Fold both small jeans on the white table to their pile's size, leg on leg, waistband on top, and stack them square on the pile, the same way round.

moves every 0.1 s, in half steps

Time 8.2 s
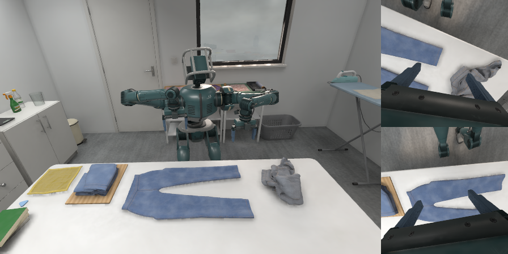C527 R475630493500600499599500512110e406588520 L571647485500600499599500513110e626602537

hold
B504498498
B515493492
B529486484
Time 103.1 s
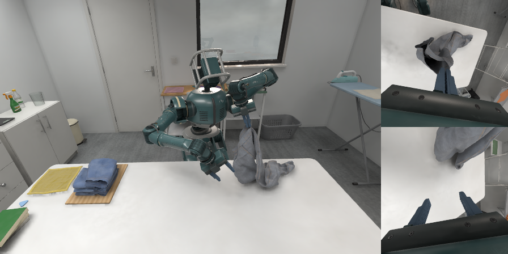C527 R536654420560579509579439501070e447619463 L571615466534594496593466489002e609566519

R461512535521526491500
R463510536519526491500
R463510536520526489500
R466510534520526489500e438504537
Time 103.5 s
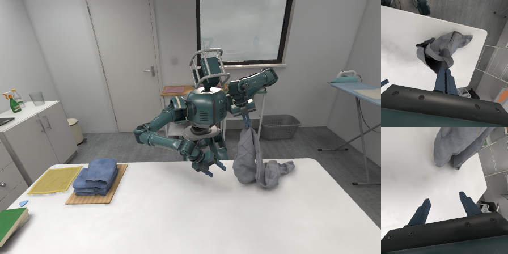C527 R528656427568573508573435477070e434622469 L571615466534594496593466489002e609566519

R470510535521526491500
R474508534521526491500
R476510535521526491500 L500498500
R478510534519526491500
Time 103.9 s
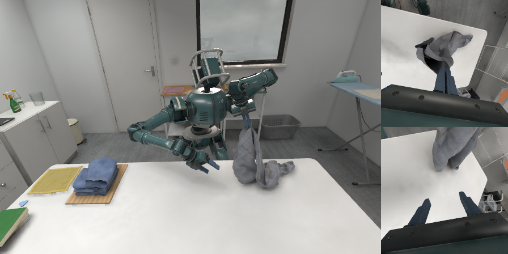C527 R523658435574567504561436454070e423623477 L571615466534594496593466489002e609566519

R484508535519526491500
R491508535522526489500
R494508536522526489500
R496510536523522492500
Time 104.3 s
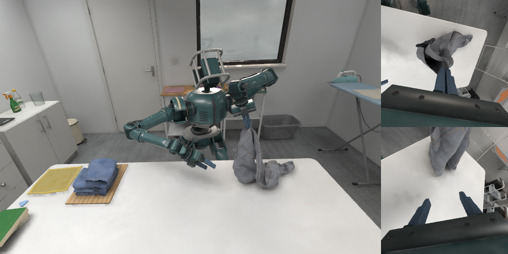C527 R521660442579561499546440435070e415624484 L571615466534594496593466489002e609566519

R500508537525516492500
R502508538525514490500
R502508538525514490500
R502506538525514490500
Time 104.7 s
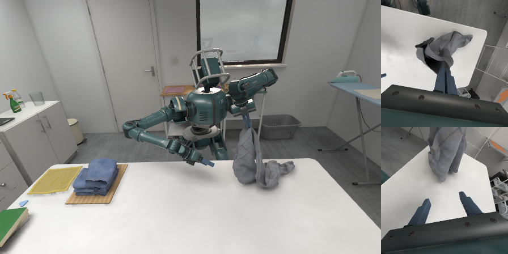C527 R521662450583556501534451420070e412624488 L571615466534594496593466489002e609566519

R502506538525514490500
R502506538527516491500
R504506540527516491500
R504506540525514490500
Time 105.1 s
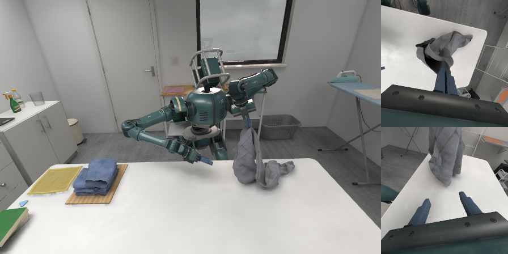C527 R522663458587550502522465409070e409625492 L571615466534594496593466489002e609566519

R504506538525514490500
R504506538525514490500
R504504538525514490500
R504504540525514492500
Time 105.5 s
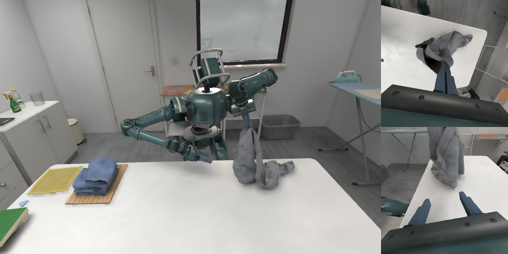C527 R523664466590543501510482402070e406625496 L571615466534594496593466489002e609566519

R504504538527514493500
R506504539527514491500
R505504536525514490500
R504502524514510493500
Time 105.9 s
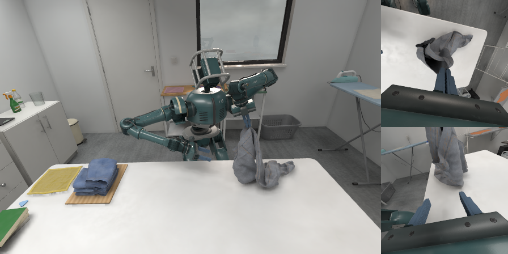C527 R524665474593538499499499400070e404625500 L571615466534594496593466489002e609566519

R502500509
hold
hold
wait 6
L500500500
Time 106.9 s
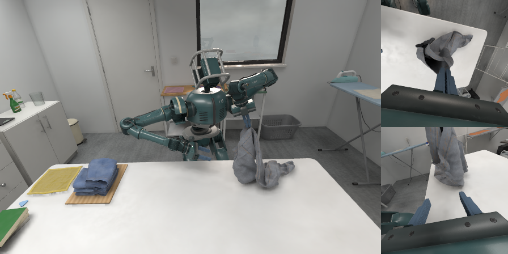C527 R524665474593537498498500400070e404625500 L571615466534594496593466489002e609566519

Re501492498 Le501496498
hold
Re503488497 L500500500e501488496
R498502499e503488497 Le503486495
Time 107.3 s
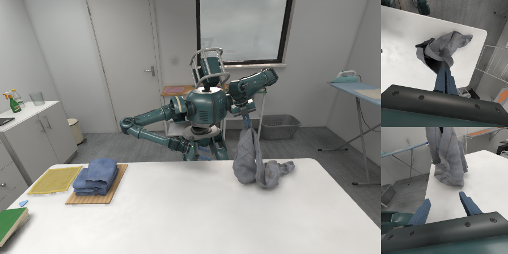C527 R524665474593537498498500400070e404624500 L571615466534594496593466489002e609565519

Re503484495 Le503482495
Re503486495 L500502500e503482495
Re506484493 Le504480493
Re506482493 Le504476493
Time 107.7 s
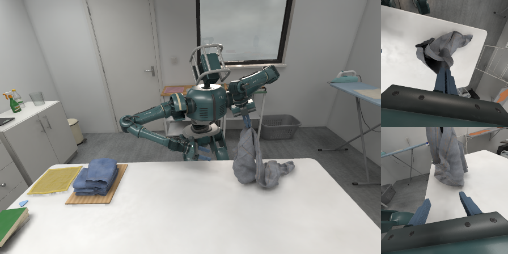C527 R524665474593537498499500400070e405620499 L571615466534594496593466489002e610561517

Re506482493 Le505474491
Re506482493 Le505474491
Re507482496 Le505474491
Re507482496 Le503474490
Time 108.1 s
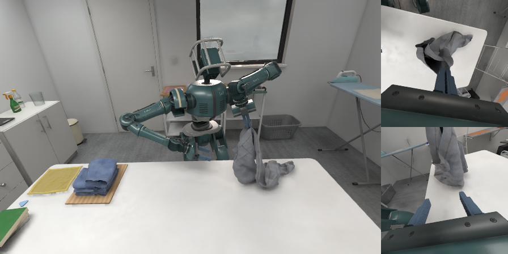C527 R524665474593537499499500400070e406616498 L571615466534594496593466489002e611556516

R501500498e507484498 Le503474488
Re507484498 Le503472488
Re508484500 Le503472488
Re508484500 Le501472488
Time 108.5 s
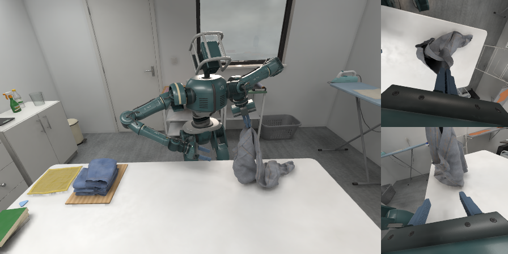C527 R524665474593537499499500400070e408613497 L571615466534594496593466489002e612550513

Re508486502 Le501472488
Re508486502 Le499472487
Re507486504 Le499472487
Re509486505 Le499472487
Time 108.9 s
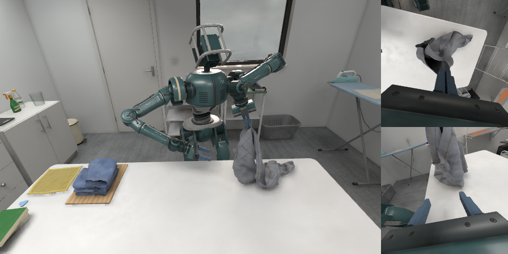C527 R524665474593537499499500400070e410610498 L571615466534594496593466489002e612544511

R498500499e509484505 Le499472487
Re509484505 Le499474487
Re511486507 L500498500e497474487
R500500500e511488507 L500498500500500500500e497476489
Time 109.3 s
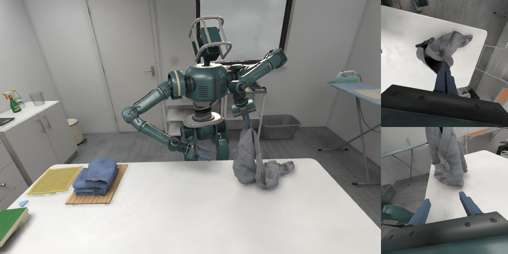C527 R524665474593537499499500400070e412607499 L571615466534594496593466489002e612539508

Re509490505 Le496480491
R500500500e507490504 Le498486493
Re505492503 Le500488494
R500498500
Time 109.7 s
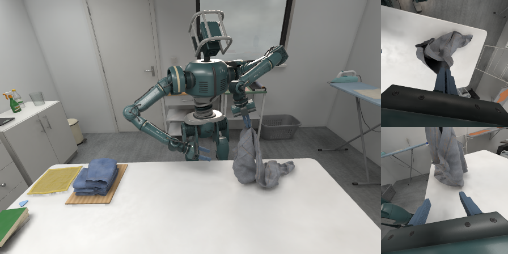C527 R524665474593537499499500400070e413605500 L571615466534594496593466489002e611535507

Re504494501 L500496500e499492498
hold
hold
hold
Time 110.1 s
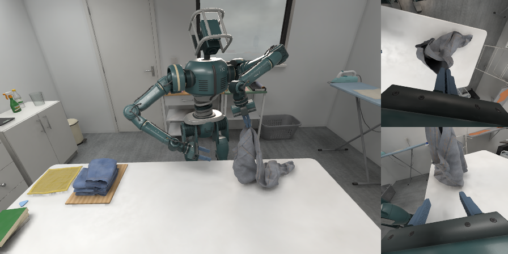C527 R524665474593538499499500400070e414604500 L571615466534594496593466489002e611534506

R500498500 L500498500
hold
hold
hold
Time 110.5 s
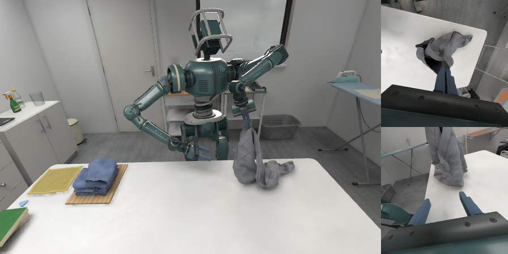C527 R524665474593538499499500400070e414604500 L571615466534594496593466489002e611534506

R510498501512510501497
R520496503522518504495
R526494505528520505500
R524492504528520505500
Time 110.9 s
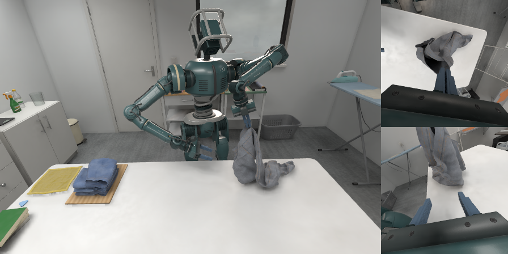C527 R527665475591540495489512401065e415604498 L571615466534594496593466489002e611534506

R524494504528522503500
R524494504526522503495
R524494504526520505500
R523492506528520505500
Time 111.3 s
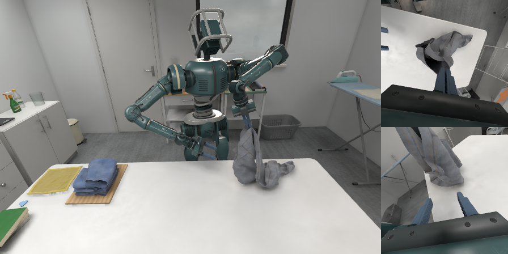C527 R532663475589544489473530408060e418603493 L571615466534594496593466489002e611534506

R523492508526522503500
R521492508527524501496
R521492508525524500500
R521492508525524500500
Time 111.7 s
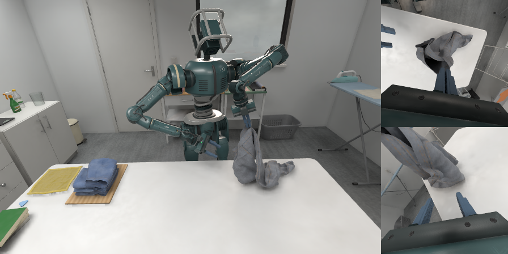C527 R536662477586548483458546422056e421603490 L571615466534594496593466489002e611534506

R518492509525524500500
R518490509525524499496
R520490510525526499500
R520492510527526501500
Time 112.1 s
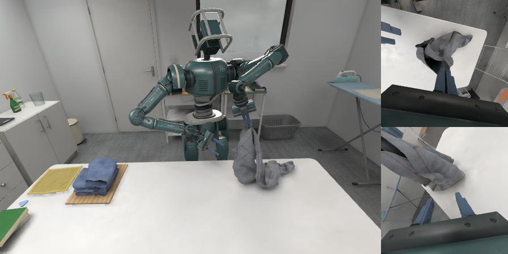C527 R541660479582552477446559440052e424608490 L571615466534594496593466489002e611534506

R520490510527524501500
R518490509525524500497
R520490510523526498500
R520490510524528496500
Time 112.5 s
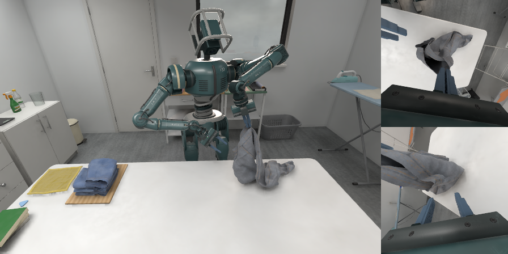C527 R545658481578556472437568463049e428613490 L571615466534594496593466489002e611534506

R520488512522530496500
R520486512522530496497
R520488510522528496500
R520490510524528496500
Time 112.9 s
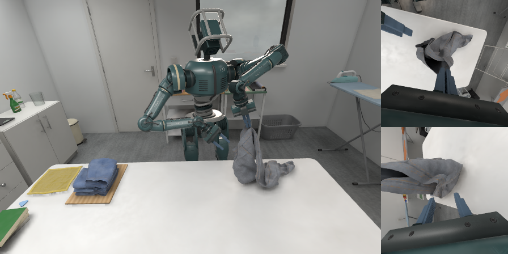C527 R549655483573559465434574488046e434620493 L571615466534594496593466489002e611534506

R519492507524528496500
R517494505522528496500
R516496500520528495500
R518498496519528493497e534534528
